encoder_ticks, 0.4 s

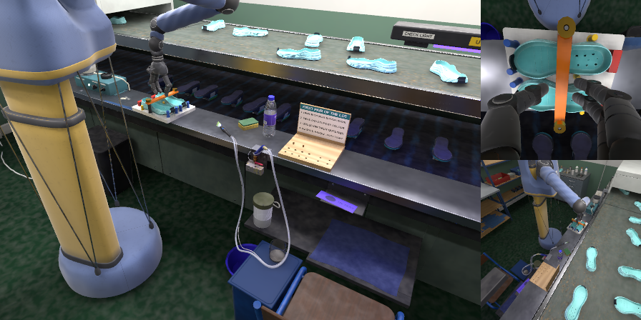R joints 73 36 -109 116 -70 -25 98, 541 -133 866, 0 0 -100, 32 95 0, 44, tips 0 -34 177, 15 33 178, -15 33 178. Torso joints 911. Base. Camera -1011 -1080 1562, 80 24 -55, 30 -96 1
2882,2455,811,3373,1251,1767,3158,44,0,-34,177,15,33,178,-15,33,178,911,0,0,2048

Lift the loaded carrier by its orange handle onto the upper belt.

2873,2453,810,3362,1259,1762,3147,44,0,-35,177,15,33,178,-15,34,178,911,0,0,2048
